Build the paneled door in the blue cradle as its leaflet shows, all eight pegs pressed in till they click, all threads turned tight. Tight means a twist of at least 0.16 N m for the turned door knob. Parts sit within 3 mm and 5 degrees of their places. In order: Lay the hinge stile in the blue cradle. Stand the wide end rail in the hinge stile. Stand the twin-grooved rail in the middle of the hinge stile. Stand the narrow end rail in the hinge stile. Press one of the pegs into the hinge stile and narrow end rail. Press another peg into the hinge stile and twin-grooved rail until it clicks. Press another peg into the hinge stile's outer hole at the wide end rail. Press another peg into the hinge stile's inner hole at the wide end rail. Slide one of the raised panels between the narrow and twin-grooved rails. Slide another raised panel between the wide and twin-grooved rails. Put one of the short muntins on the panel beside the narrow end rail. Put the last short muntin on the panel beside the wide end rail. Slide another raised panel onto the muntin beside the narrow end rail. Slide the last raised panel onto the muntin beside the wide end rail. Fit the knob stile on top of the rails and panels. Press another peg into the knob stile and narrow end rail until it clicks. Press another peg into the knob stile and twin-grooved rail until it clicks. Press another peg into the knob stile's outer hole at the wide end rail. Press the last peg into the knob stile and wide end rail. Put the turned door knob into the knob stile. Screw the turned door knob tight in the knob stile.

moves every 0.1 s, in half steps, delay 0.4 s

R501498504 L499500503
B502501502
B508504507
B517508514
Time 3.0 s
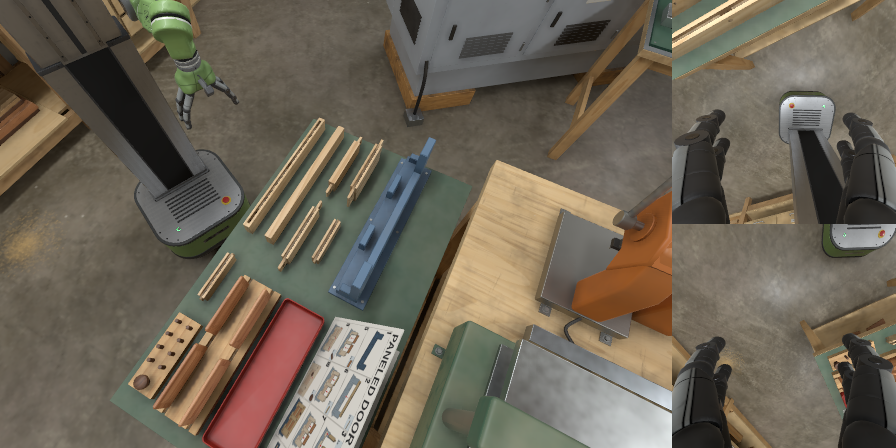C565 R303657262500600500579499562126t518426647i518574647m482574647r482426647e300609338 L413687426500600500421500438126t518574647i518426647m482426647r482574647e368646485

B526513521
B533517527
B539520533
L507502500 B544523538
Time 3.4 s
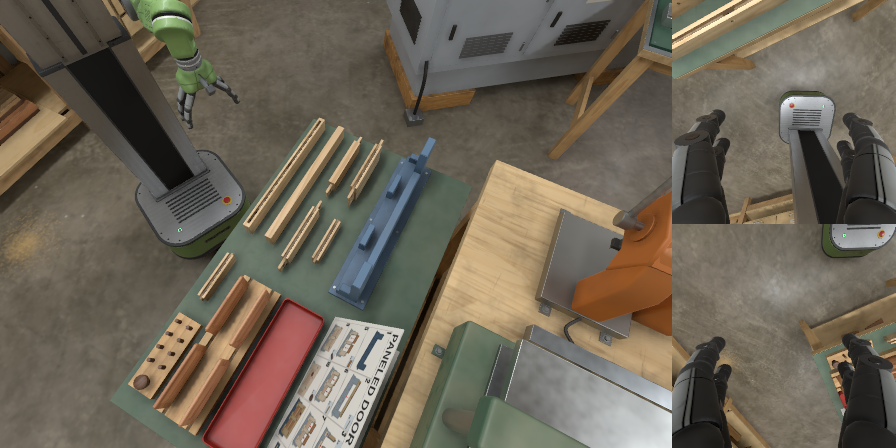C565 R307657261501600500578499563126t518426647i518574647m482574647r482426647e302609337 L414687426500600500422500437126t518574647i518426647m482426647r482574647e370646485

B549525542
B551526544
B553528545
B553528546
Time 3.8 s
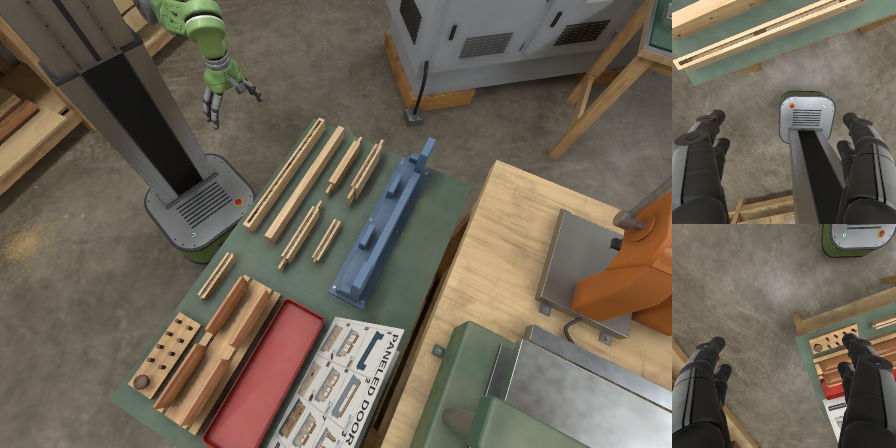C565 R341657253500600500572499569126t518426647i518574647m482574647r482426647e326609329 L433687427500600500428500431126t518574647i518426647m482426647r482574647e381646482

B553528545
B550526543
B546524539
B541521535
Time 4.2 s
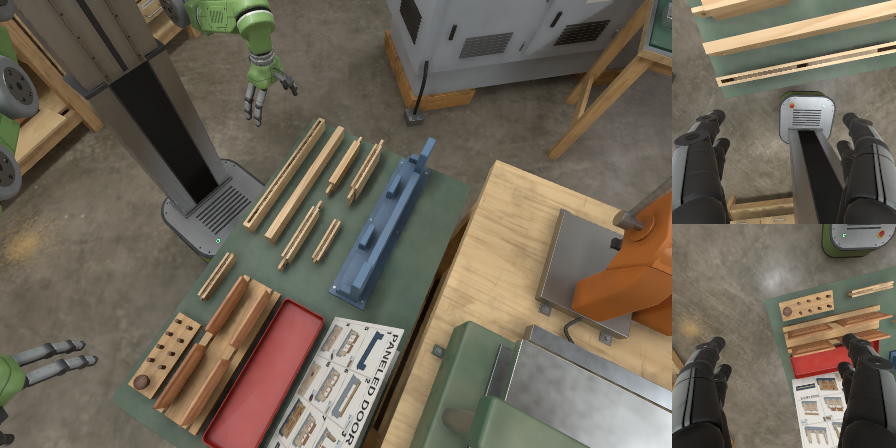C565 R385657248500600501564499577126t518426647i518574647m482574647r482426647e365609321 L457687431500600500436500423126t518574647i518426647m482426647r482574647e401646480

B535518530
B528514524
B520510518
B512506511
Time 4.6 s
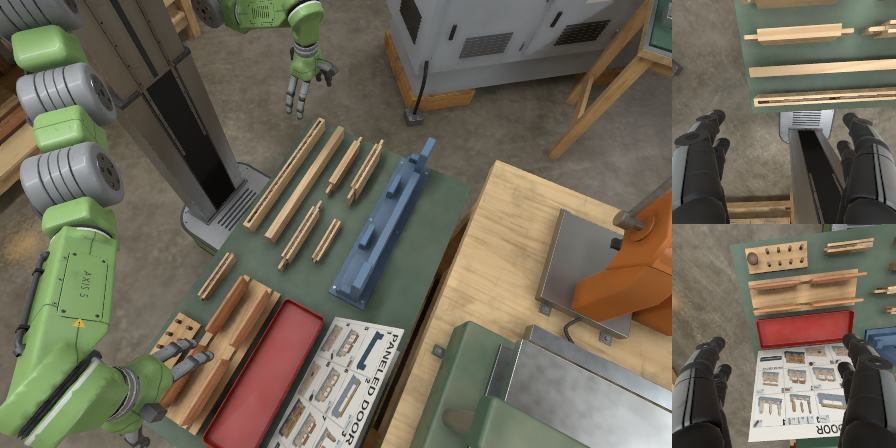C565 R440657248500600501552500585126t518426647i518574647m482574647r482426647e406609318 L485687440500600500448500415126t518574647i518426647m482426647r482574647e420646480

hold
hold
hold
hold
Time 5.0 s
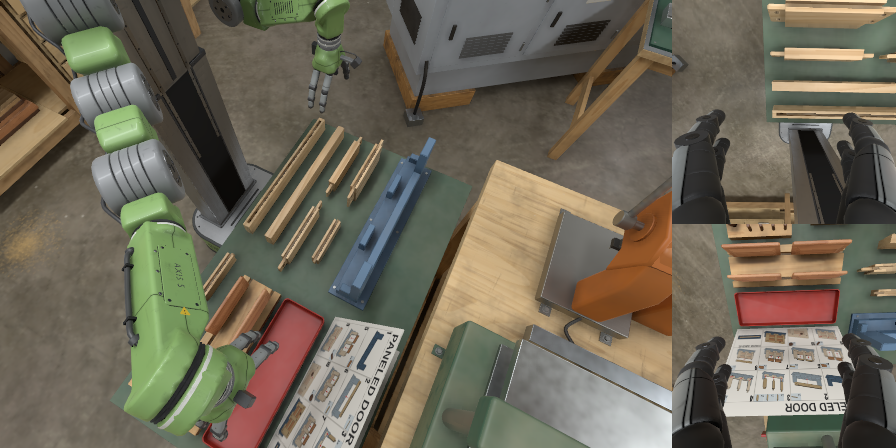C565 R465657252500600500546500589126t518426647i518574647m482574647r482426647e429609319 L497687446500600500454500411126t518574647i518426647m482426647r482574647e431646482

hold
hold
hold
hold
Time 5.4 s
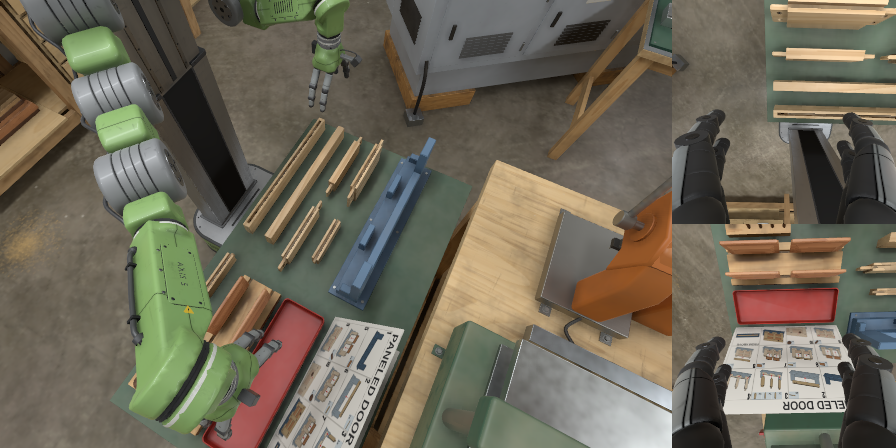C565 R465657252500600501546499589126t518426647i518574647m482574647r482426647e431609319 L497687446500600500454500411126t518574647i518426647m482426647r482574647e432646482

R494496503
hold
R499498504 E496500
E476498
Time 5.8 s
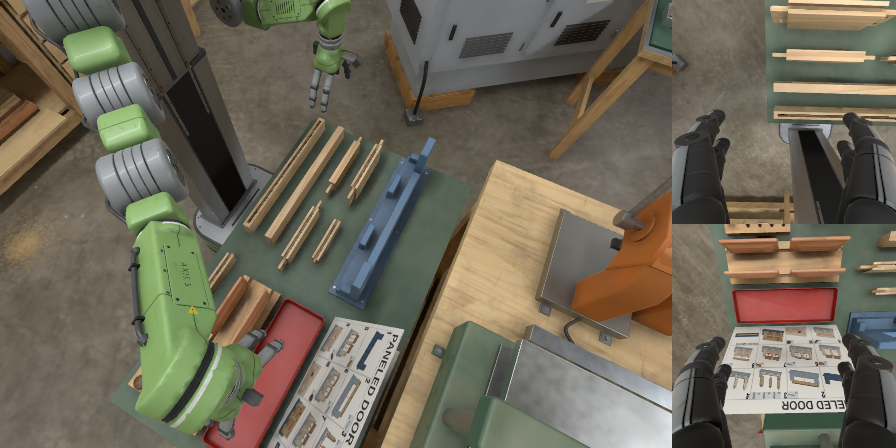C565 R466657252500600501546499589126t518426647i518574647m482574647r482426647e431609319 L498687446500600500454500411126t518574647i518426647m482426647r482574647e433646482

E446496
E416494
E402494
E410494
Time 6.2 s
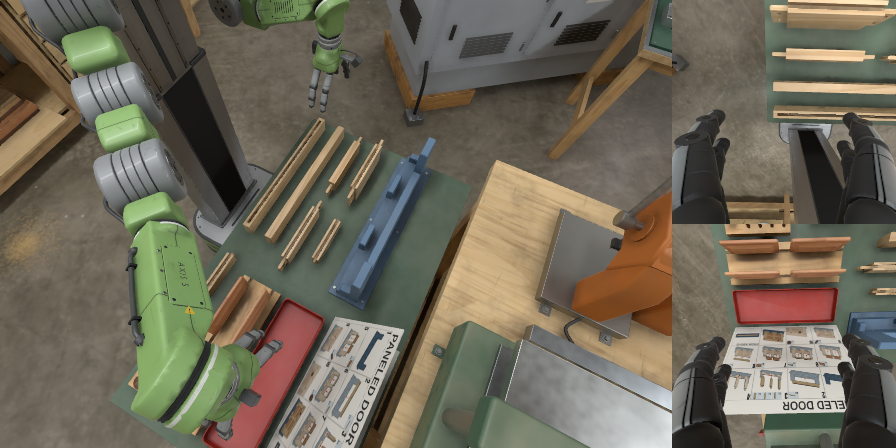C565 R465657252500600501546499589126t518426647i518574647m482574647r482426647e431609319 L497687446500600500454500411126t518574647i518426647m482426647r482574647e432646482

E438496
hold
hold
hold
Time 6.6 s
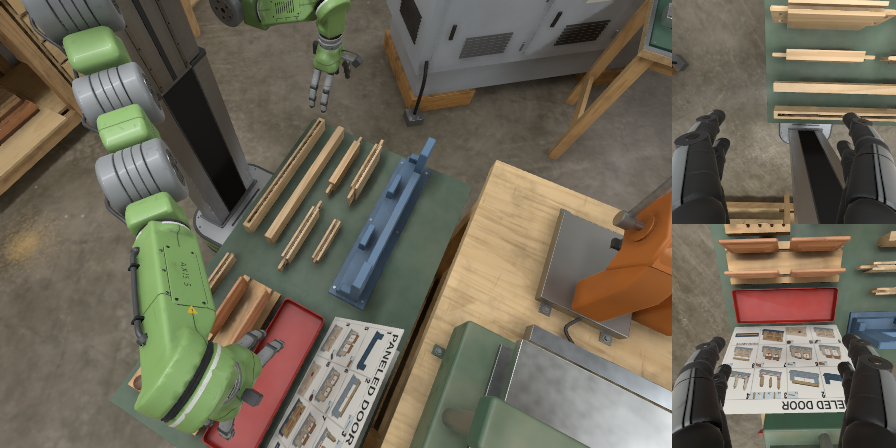C565 R466657252500600501546499589126t518426647i518574647m482574647r482426647e431609319 L498687446500600500454500411126t518574647i518426647m482426647r482574647e433646482

hold
hold
hold
R496498508499496498500t500502500i500499500m500499500r500501500 L496500498500496500500t500498500i500502500m500502500r500498500
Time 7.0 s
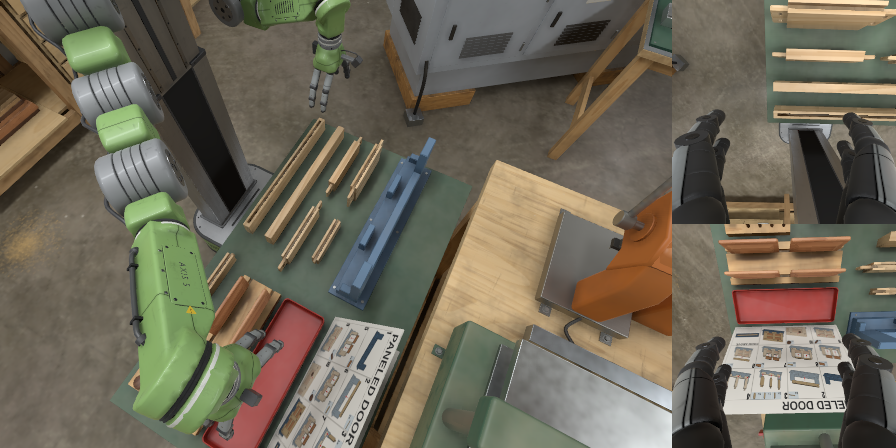C565 R466657252500600501546499589126t518426647i518574647m482574647r482426647e431609319 L497687446500600500454500411126t518574647i518426647m482426647r482574647e433646482

R497500515499490498500t500507500i500493500m500493500r500507500 L491500495499490498500t500493500i500507500m500507500r500493500
R497502525499482496500t500512500i500488500m500488500r500512500 L486502489499482498500t500488500i500512500m500512500r500488500
R498502532498476494500t500511500i500489500m500489500r500511500 L482502484499476498500t500489500i500511500m500511500r500489500
R496506539498470494500t500508499i500490499m500490499r500510499 L477504478497470497500t500492500i500511500m500511500r500489500
R497508544498464494500t500506500i500489500m500489500r500511500 L471504474496464498500t500494500i500511500m500511500r500489500
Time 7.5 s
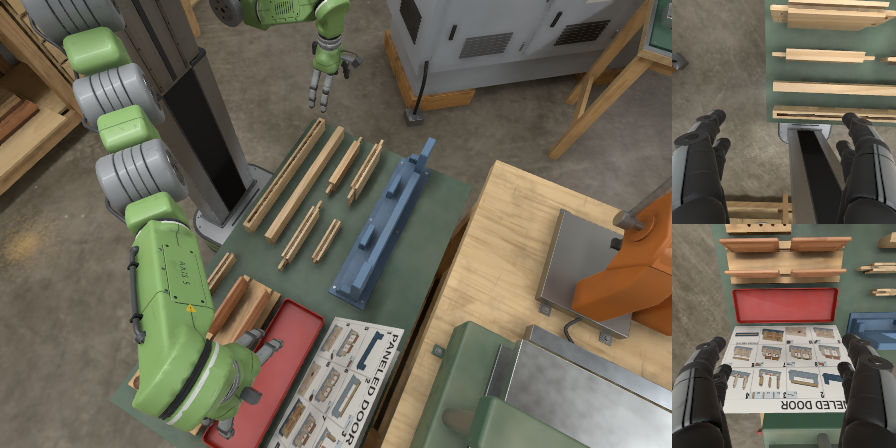C565 R465657252501600500544500590126t518428647i518573647m482573647r482427647e431610320 L497687446500600500456500410126t518572647i518428647m482428647r482572647e433646482

R496508547497462493500t500505500i500489500m500489500r500511500 L470506473496462498500t500495500i500511500m500511500r500489500
R496506547497462493500t500506500i500488500m500488500r500512500 L472506471496462498500t500495500i500511500m500511500r500489500
R495508545497462493500t500507500i500489500m500489500r500511500 L471504470496462498500t500493500i500511500m500511500r500489500
R495508545495464494500t500508500i500489500m500489500r500511500 L469504471496462498500t500492500i500511500m500511500r500489500
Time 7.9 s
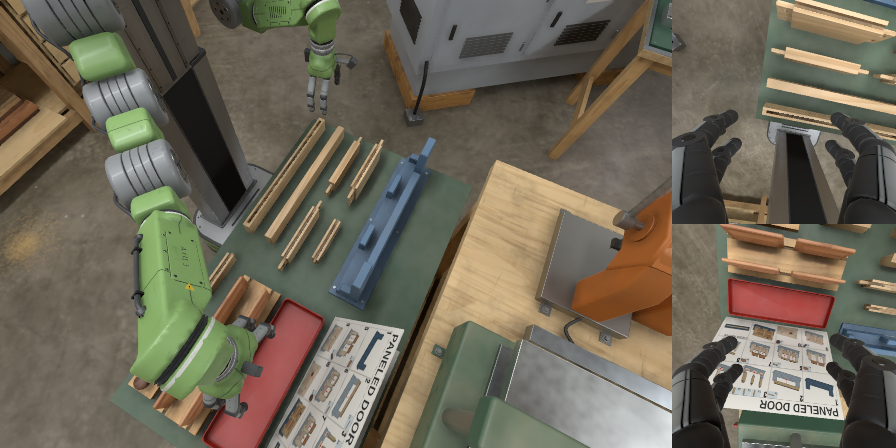C565 R465658259505600499526500597101t518441647i518558647m482558647r482442647e429617325 L493688441502600499474500403101t518559647i518442647m482442647r482558647e432649483

R496508547494464492500t500508500i500488500m500488500r500512500 L472504471496462498500t500491500i500512500m500512500r500488500e505510506
R496506547494462492500t500509500i500488500m500488500r500512500 L472506471496462498500t500491500i500512500m500512500r500488500e507508505
R496508547493462495500t500509500i500488500m500488500r500512500 L470506473494462499500t500491500i500512500m500512500r500488500e507506505
R496508547493464495500t500509500i500495500m500495500r500505500 L470506473494462499500t500491500i500505500m500505500r500495500e508506504
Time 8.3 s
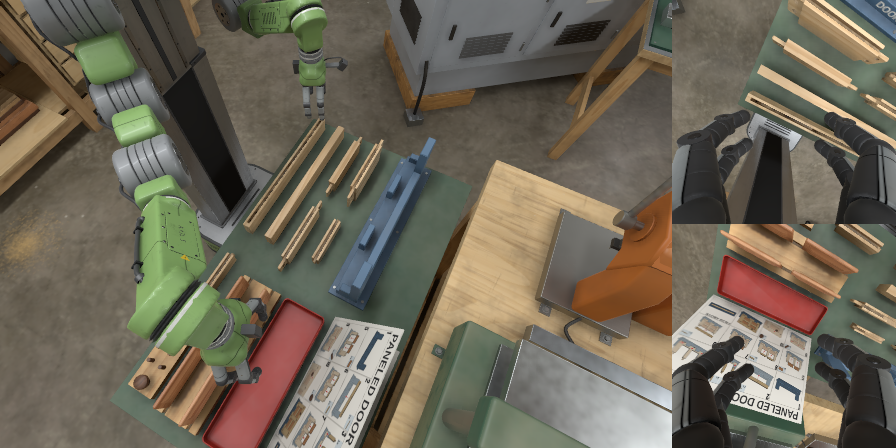C565 R465660268511599497498503600079t518449647i518544647m482544647r482456647e425624333 L487689434504600498503498400079t518551647i518456647m482456647r482544647e432653486

R497508544492464493500t500512500i500494500m500494500r500506500 L472504471494462499500t500489500i500506500m500506500r500494500e510502502
R497508544492462493500t500512500 L472504471494462499500t500488500
R497508544491462495500t500503499i500492498m500492498r500508498 L470504473494462499500t500496499i500508498m500508498r500492498
R495508545489464493500t500514496i500476492m500476492r500524492 L470504473494462499500t500485496i500524492m500524492r500476492e510506497
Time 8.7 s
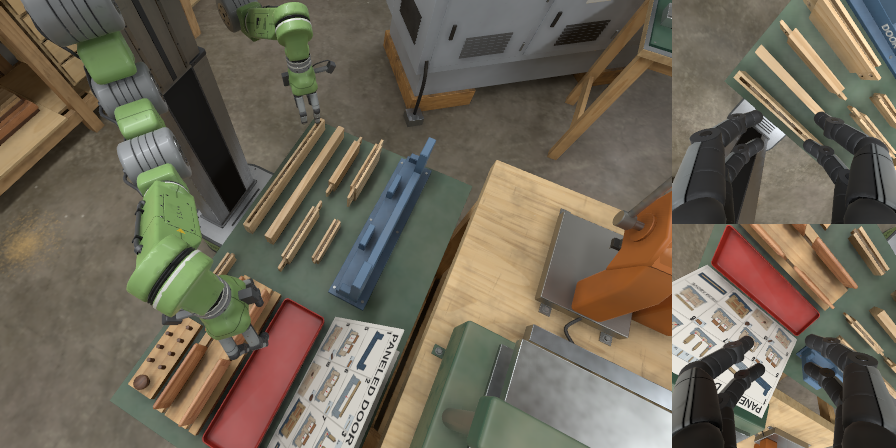C565 R464662277517598495474509596057t518459647i518532647m482532647r482468647e421631342 L481690429506600497527496404057t518541647i518468647m482468647r482532647e433655487

R496508547489464493500t500501500i500499500m500499500r500501500 L471504470494462499500t500497499i500503499m500503499r500497499e512502496
R496508547491464495500t500511498i500490497m500490497r500510497 L471504470494462499500t500487497i500512496m500512496r500488496e511510491
R497508544489464496500t500497502i500512504m500512504r500488504 L470506473494462499500t500504502i500488504m500488504r500512504
R496508542488466494500 L472504471493464501500
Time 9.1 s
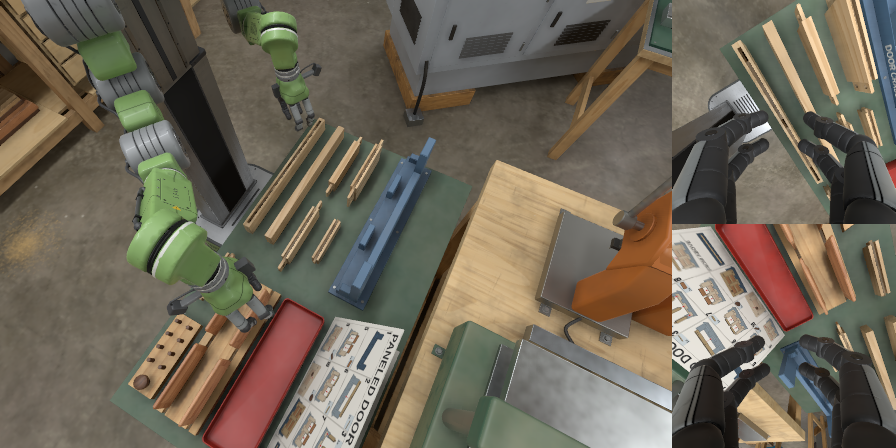C565 R464664286523597494449517584038t518471647i518525646m482525646r482475646e417636351 L475691422508600496553492416038t518529647i518475647m482475647r482526647e435657487

R496506539488470494500 L476504476493468501500
R498506535492474496500 L478502479494472499500i500495501m500495501r500505501
R497504525493480498500i500502500m500502500r500498500 L483502485496480498500e505498493
R498502517496488498500 L490500490497488500500
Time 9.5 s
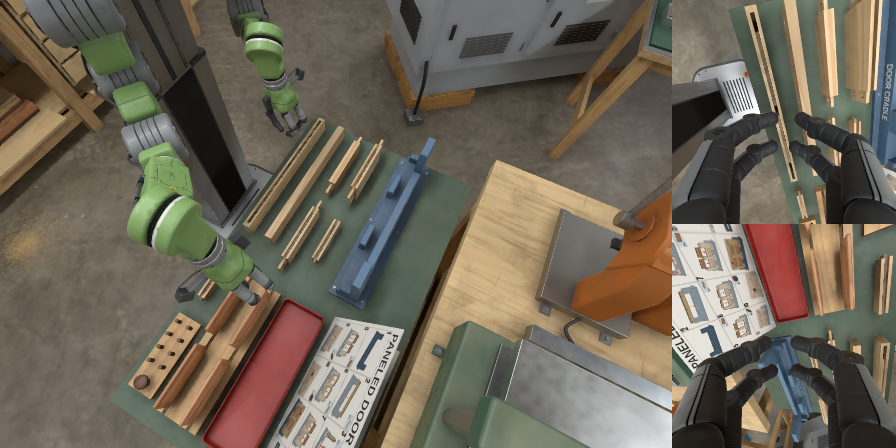C565 R464666295529595492430527566020t518479645i518515644m482515644r482485644e412641360 L469693415511599495575489434017t518519645i518486643m482486643r482514643e438659486

R498502510499494498500 L493500498498494501500
hold
hold
hold
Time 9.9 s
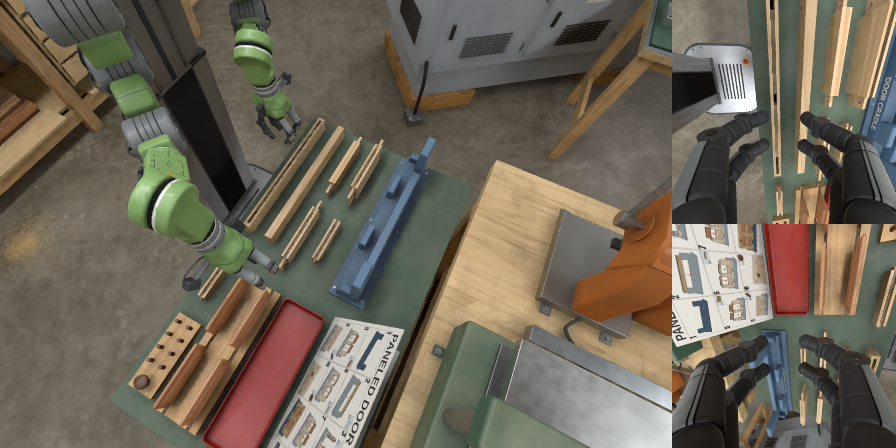C565 R463667302533594491419533549034t518475647i518525647m482525647r482475647e409644366 L465693410513599494586486451034t518525647i518475647m482475647r482525647e440660483

hold
hold
R498496504
L498498504
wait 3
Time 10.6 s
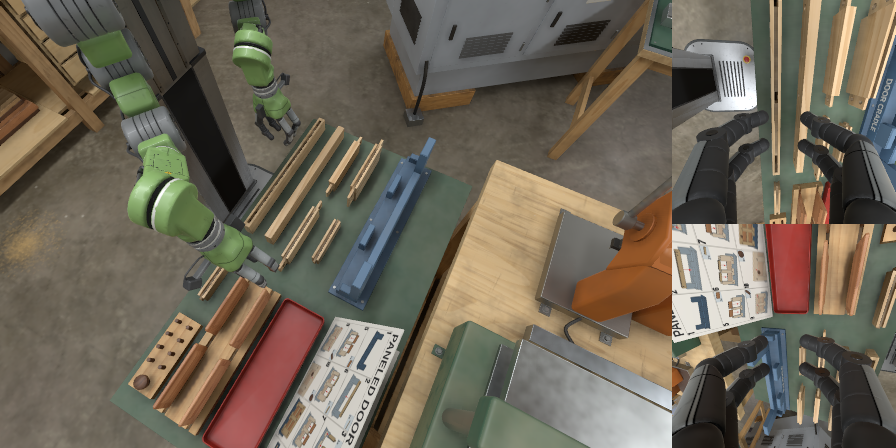C565 R463667303534594492418534546035t518475647i518526647m482526647r482474647e408644367 L464693410512599494588486454035t518525647i518475647m482475647r482525647e440660483

R500500503 L500502503
R498510504e498512501 L500512503e500514500
R498526504e498526501 L500528503e500528500
R498540501e498540501 L498540501e498540501
R498548501e498546501 L498550501e500546503
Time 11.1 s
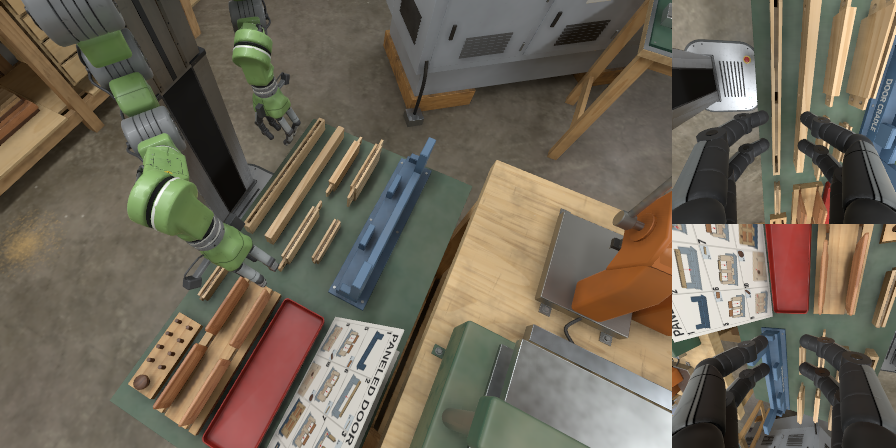C565 R463667303534594492418534546035t518475647i518526647m482526647r482474647e408644367 L464693410512599494588486454035t518525647i518475647m482475647r482525647e440660483

R498552501e498550501 L498552501e500550503
R500548503e500548500 L500550503e500548503
R500544503e500546500 L500546503e498546501
R500544503e500546500 L500544503e500546500
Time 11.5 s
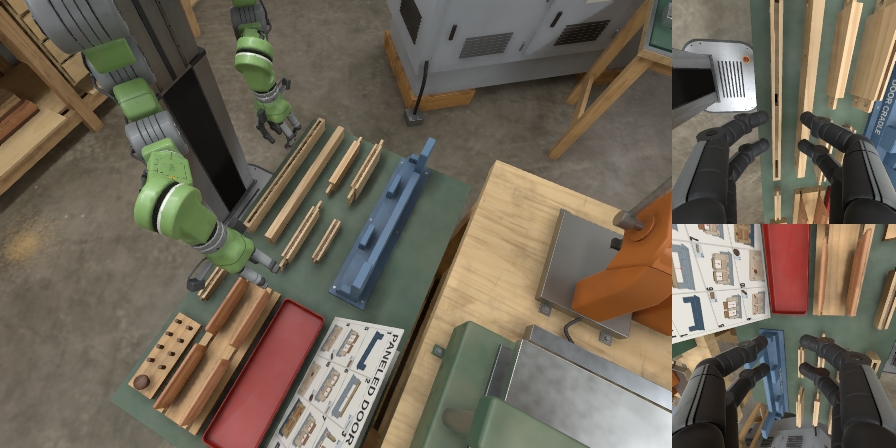C565 R463671303534594492418534546035t518475647i518526647m482526647r482474647e408649368 L464698410512599494588486454035t518525647i518475647m482475647r482525647e440665483

R498544501e500546500 L498542501e500546500
R498540501e500544500 L498540501e500544500
R497542503e500544500 L498544501e500544500
R500540503e500544500 L498542501e500544500
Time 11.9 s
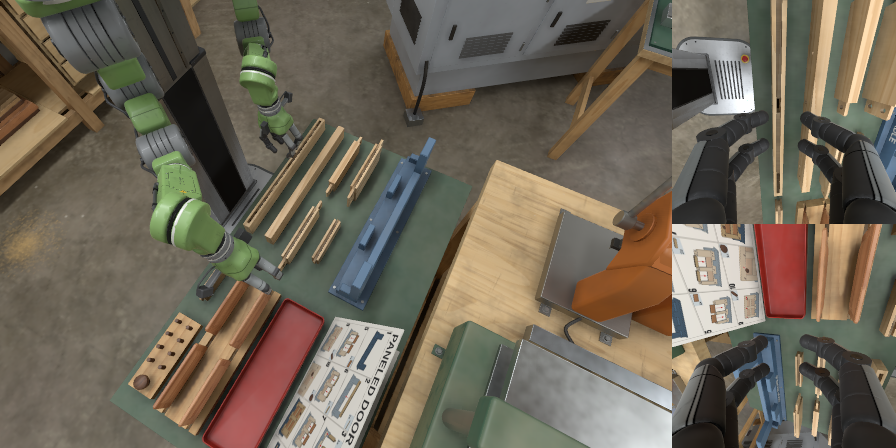C565 R463684303534594492418534546035t518475647i518526647m482526647r482474647e408660368 L464710410512599494588486454035t518525647i518475647m482475647r482525647e440676484

R500534503e502540499 L498536501e500540500
R500520503e502528499 L500520503e500530497
L500508503e500516500
Le500504500
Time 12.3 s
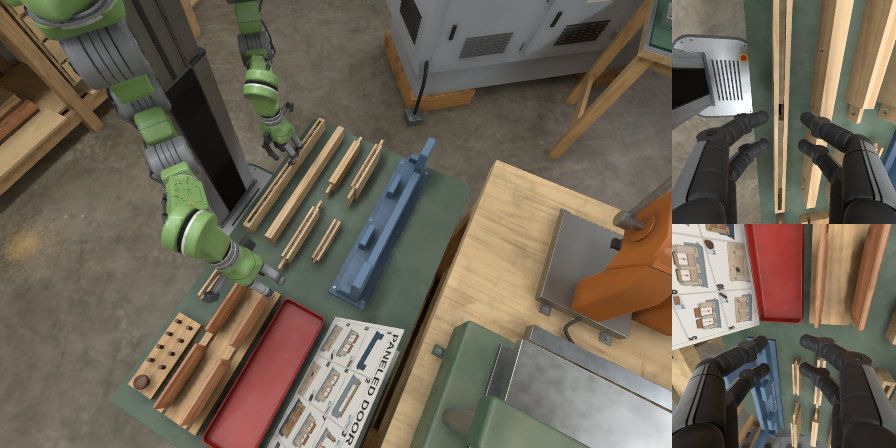C565 R463693303534594492418534546035t518475647i518526647m482526647r482474647e408670368 L464720410512599494588486454035t518525647i518475647m482475647r482525647e440685484

hold
hold
R498500501
L498502501
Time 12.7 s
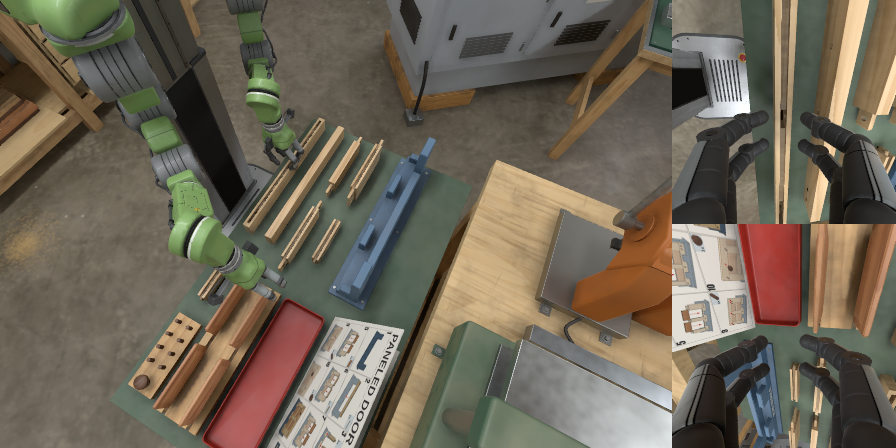C565 R463699303534594492418534546035t518475647i518526647m482526647r482474647e408676368 L464725410512599494588486454035t518525647i518475647m482475647r482525647e440692483

L500508500
L502518499
L503526500500498500500
L503528500t500496500i500504500m500504500r500496500
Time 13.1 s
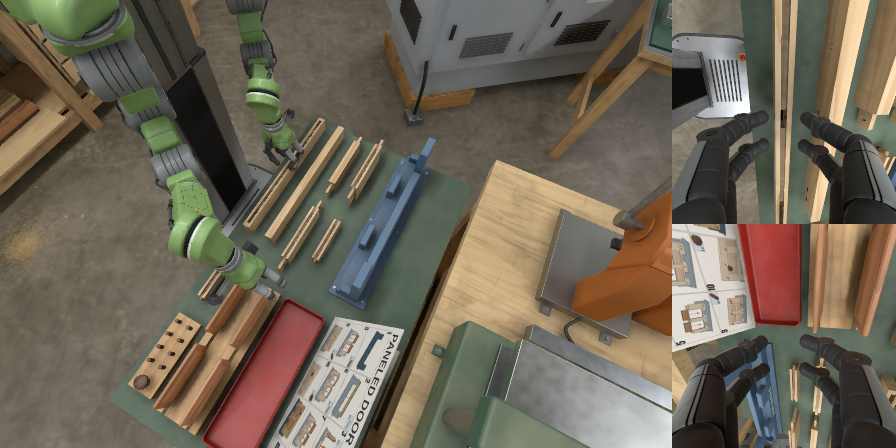C565 R463698303534594492418534546035t518475647i518526647m482526647r482474647e408675368 L464725410512599494588486454035t518525647i518475647m482475647r482525647e440692483

L500520500t500490500i500510500m500510500r500490500
L498512501t500497499i500503499m500503499r500497499
Lt500488496i500518494m500518494r500482494
L500502503t500477489i500533483m500533483r500467483
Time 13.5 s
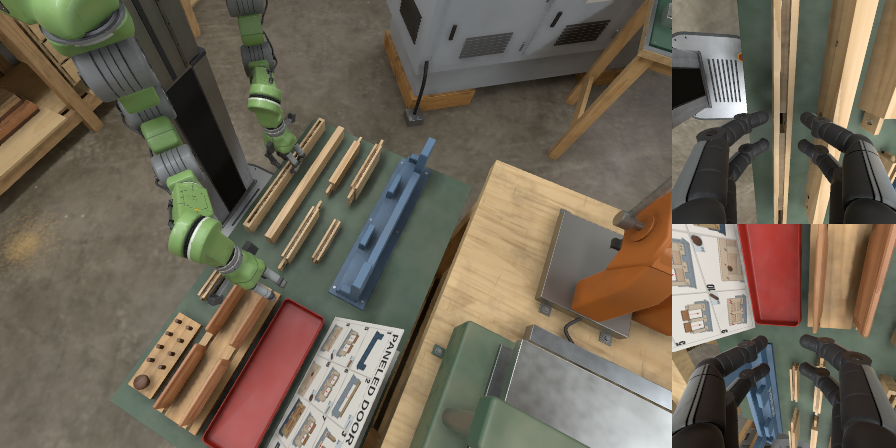C565 R463699303534594492418534546035t518475647i518526647m482526647r482474647e408675368 L465729409512599494588486454034t518525647i518475647m482475647r482525647e440693483

Lt500467481i500545470m500545470r500455470
Li500544469m500544469r500456469
Li500544470r500457470
L498494501
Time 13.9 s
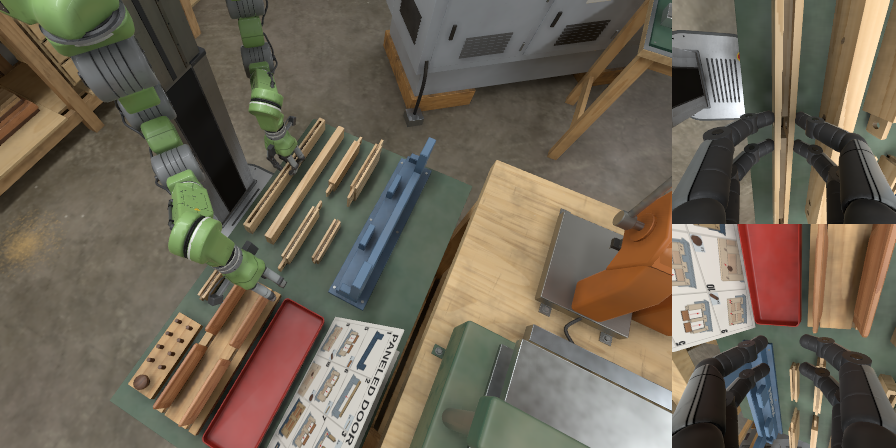C565 R463699303534594492418534546035t518475647i518526647m482526647r482474647e408675368 L465732409512599494588486455018t518517645i518483645m482483645r482517645e439695484

L498484501
L498470501
L500452503
L498440504
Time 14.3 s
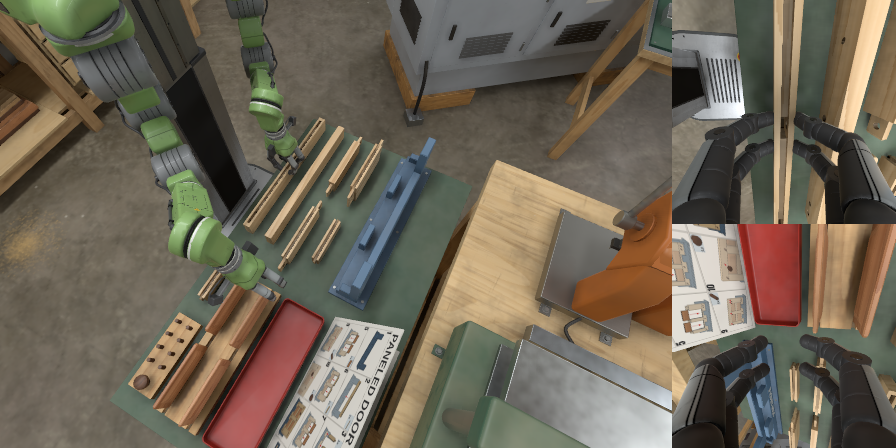C565 R463699303534594492418534546035t518475647i518526647m482526647r482474647e408675368 L465732409512599494588486455015t518515645i518484645m482484645r482515645e439695484

L498440501
L498454501
L500474500
Le498480507
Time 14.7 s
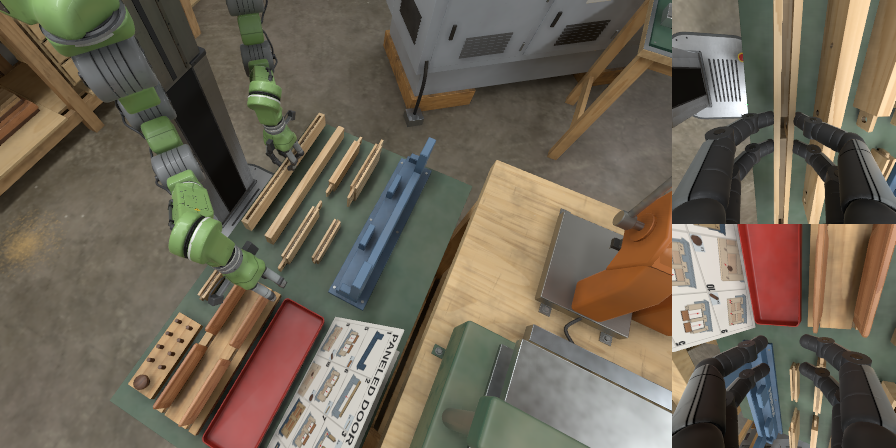C565 R463699303534594492418534546035t518475647i518526647m482526647r482474647e408675368 L465724409513599494588486455015t518515645i518484645m482484645r482515645e440692483

Le499486508
hold
L497496503497500500500
hold
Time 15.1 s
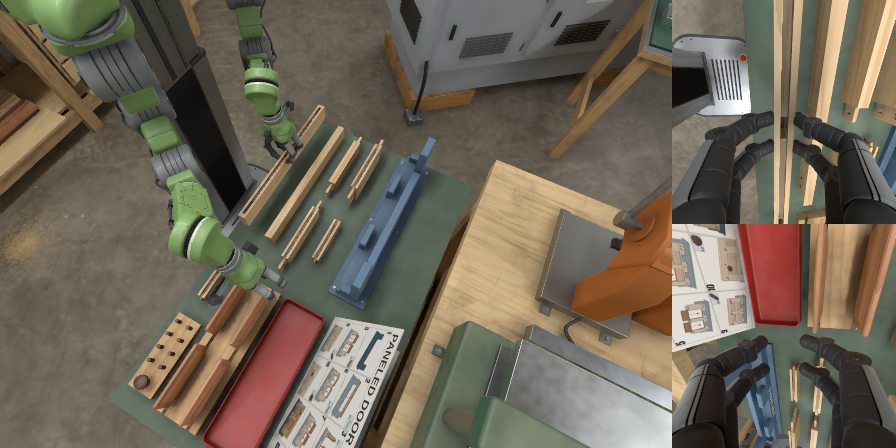C565 R463699303534594492418534546035t518475647i518526647m482526647r482474647e408675368 L465717409513599494588486455015t518515645i518484645m482484645r482515645e440687481

hold
L511496494
L523494487
L541488475500500500500
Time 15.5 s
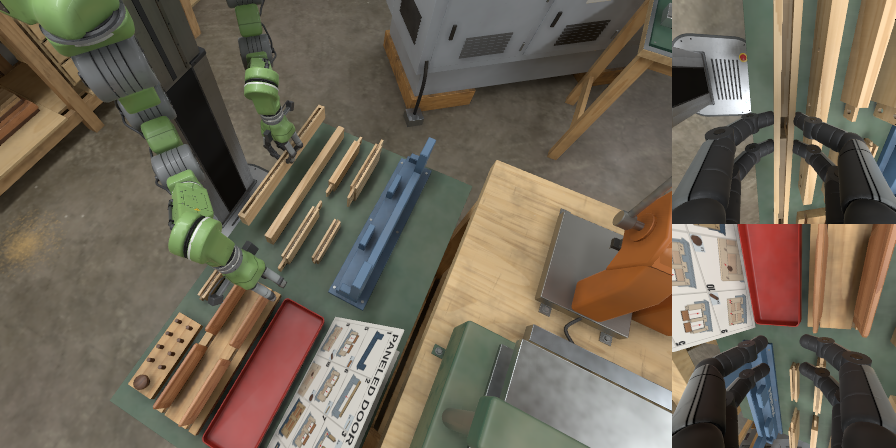C565 R463699303534594492418534546035t518475647i518526647m482526647r482474647e408675368 L465716409513599493588486455015t518515645i518484645m482484645r482515645e440686482

L558484466
L573480457500500500500
L585478449
L590474446500500500500
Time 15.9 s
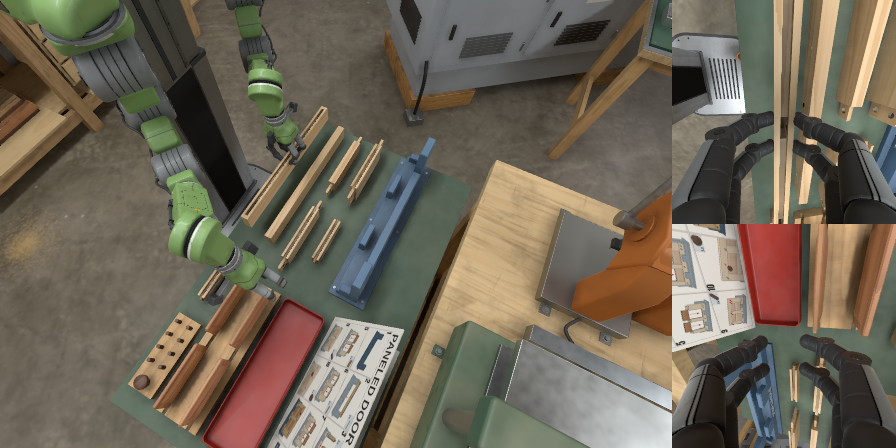C565 R463699303534594492418534546035t518475647i518526647m482526647r482474647e408675368 L468716407512599493588486455015t518515645i518484645m482484645r482515645e440686480

L591474444
L593474446
L592476449499500498500
L592480449500500500500
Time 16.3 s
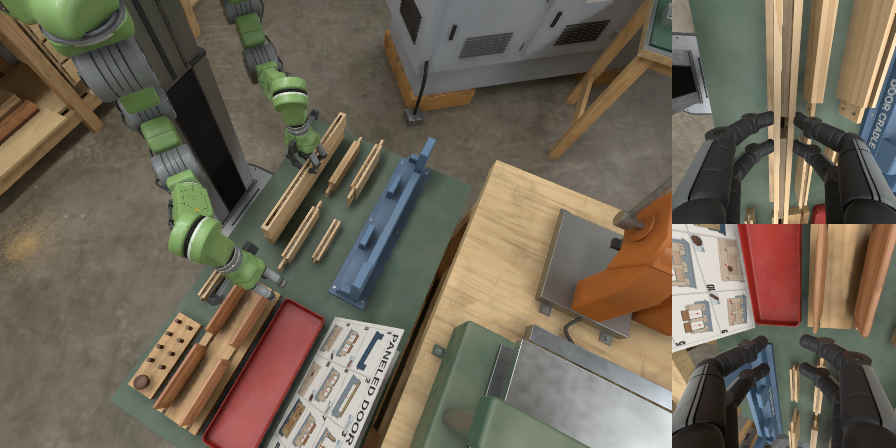C565 R463699303534594492418534546035t518475647i518526647m482526647r482474647e408676368 L485713397511599494588487454015t518515645i518484645m482484645r482515645e446683466

L594482447
L594486445498500501500
L594490445498500501500
L588496450498500501500
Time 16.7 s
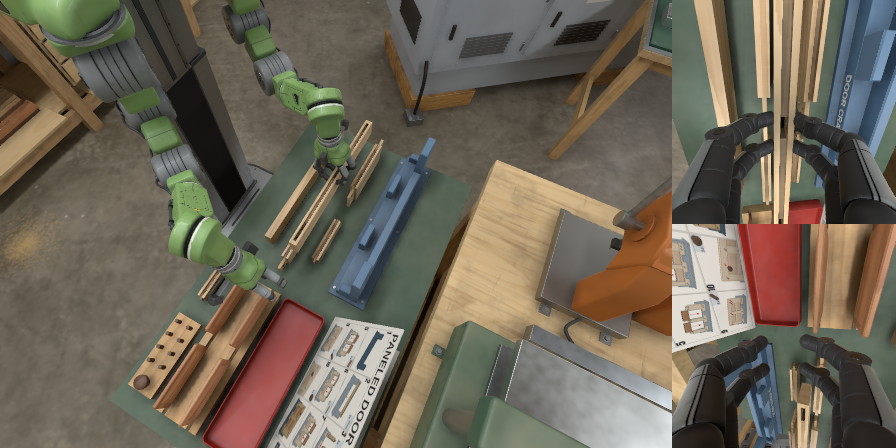C565 R463699303534594492418534546035t518475647i518526647m482526647r482474647e408676368 L505708385510599495588489454015t518515645i518484645m482484645r482515645e458677450

L580502456
L562506465496500501500
Re502502499 L547508475e534468478
L529508485
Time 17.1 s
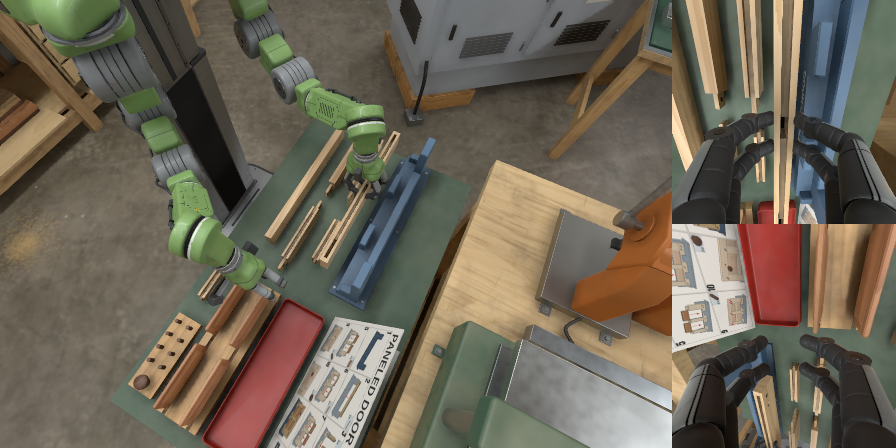C565 R463699303534594492418534546035t518475647i518526647m482526647r482474647e408676368 L525707373508600497588492454015t518515645i518484645m482484645r482515645e473669435

L514506492496500498500
L504502499
hold
hold
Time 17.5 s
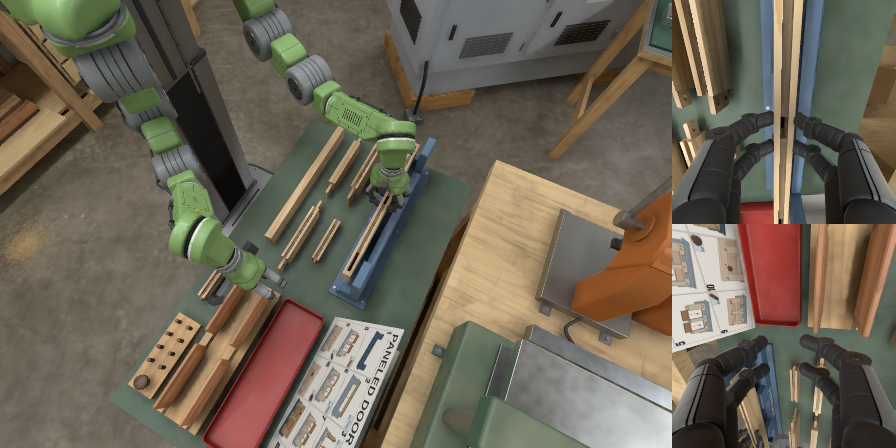C565 R463699303534594492418534546035t518475647i518526647m482526647r482474647e408676368 L537709366506600497589493454015t518515645i518484645m482484645r482515645e484661426

hold
L498498501
L498502501
L500506500
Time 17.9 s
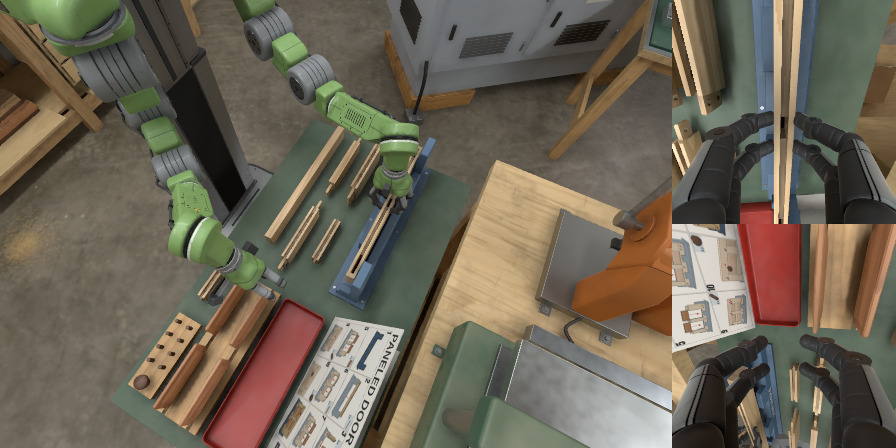C565 R463699303534594492418534546035t518475647i518526647m482526647r482474647e408676368 L539710365507600495589492454015t518515645i518484645m482484645r482515645e485660426

L500506500497500500500
L501508502
L500512503
L500512503t500471483i500544469m500545469r500458471
L498508501
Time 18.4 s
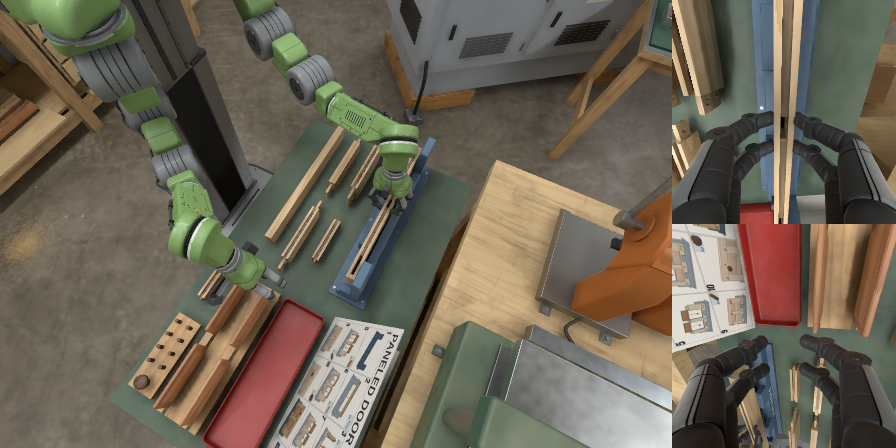C565 R463699303534594492418534546035t518475647i518526647m482526647r482474647e408676368 L539711364507600495589492454015t518515645i518484645m482484645r482515645e485660426

L500506503
L498506504
L499506506
L499508506
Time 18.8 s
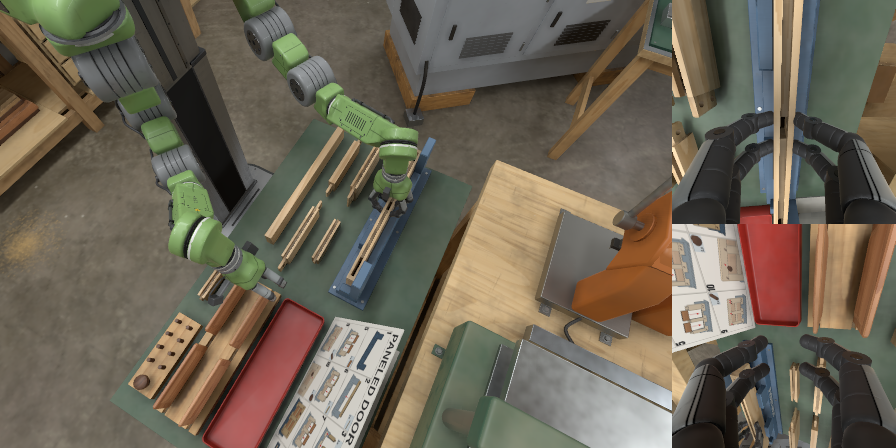C565 R463699303534594492418534546035t518475647i518526647m482526647r482474647e408676368 L540714364507600494589491454015t518515644i518484645m482484645r482515645e485661426

L501508504
L500508503502500499500
L500506503
L497506503502500499500
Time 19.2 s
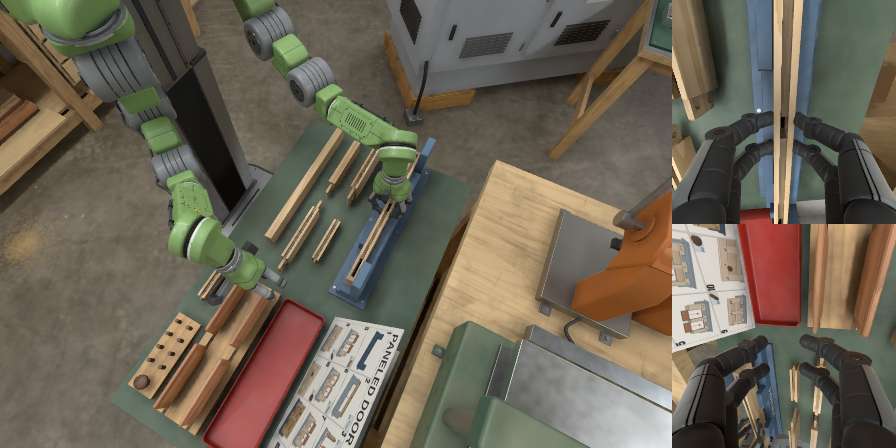C565 R463699303534594492418534546035t518475647i518526647m482526647r482474647e408676368 L540716364507600494589491454015t518515644i518484645m482484645r482515645e485662426

L497508503502500499500
L498508501502500499500
L500508503
L500506503
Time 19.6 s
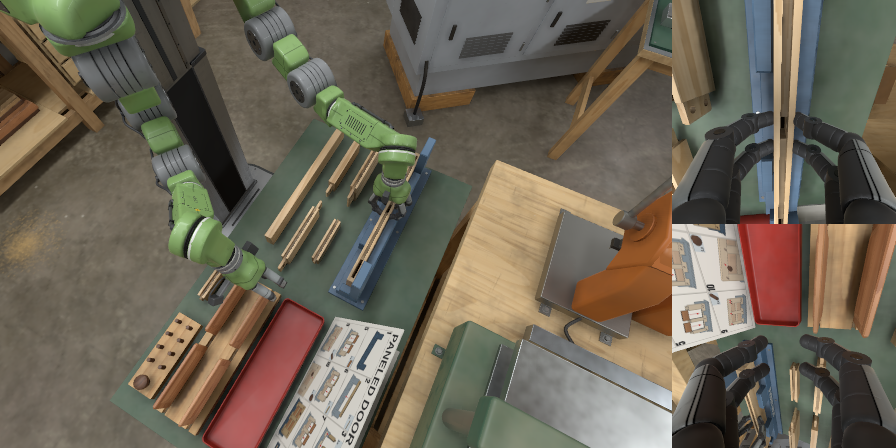C565 R463699303534594492418534546035t518475647i518526647m482526647r482474647e408676368 L540718364507600495589491454015t518515644i518484645m482484645r482515645e485663426

hold
hold
hold
R506500513 Lt500479490i500534481m500534481r500468483
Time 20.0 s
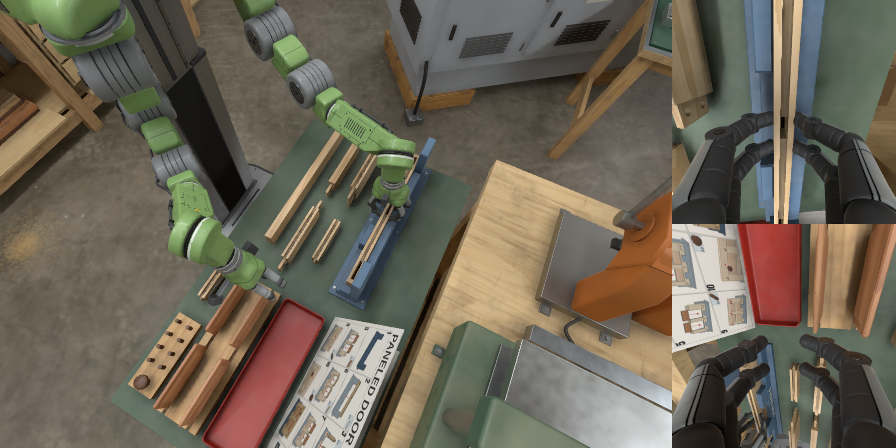C565 R463699303534594492418534546035t518475647i518526647m482526647r482474647e408676368 L540721364508600496588491454015t518515644i518484645m482484645r482515645e485663426

R513502526501500502500 Lt500494497i500511496m500511496r500490496
R524506540504498502500 Lt500501500i500500501m500500501r500500501
R533510553507498502500 L498502504t500501500i500499500m500499500r500501500
R544514570510498502500 L498500504t500501500i500499500m500499500r500501500
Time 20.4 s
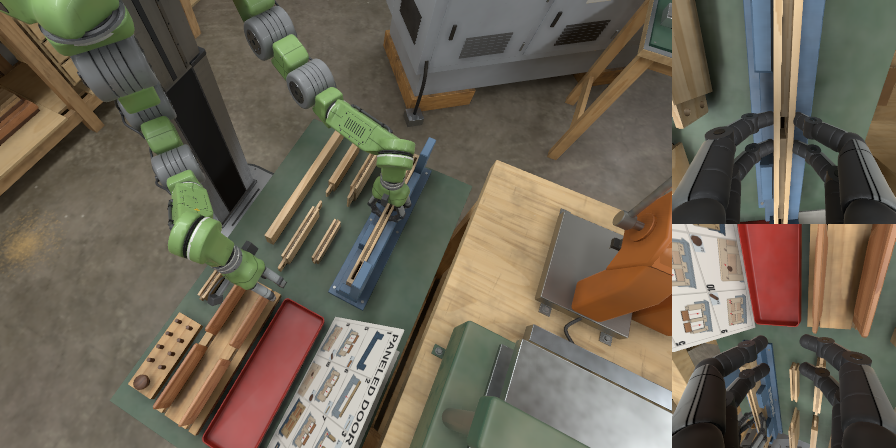C565 R463699303534594492418534546035t518475647i518526647m482526647r482474647e408676368 L540721364508600496588491454015t518515644i518484645m482484645r482515645e485663426

R550514581510498502500 L498496504t500502499i500499499m500499499r500501499
R552514587511498501500 L498482504t500505500i500495500m500495500r500505500
R552514589511498501500 L498466510t500507501i500494500m500494500r500507500
R554516590513498503500 L499456524500500497500t500505502i500495501m500495501r500507501
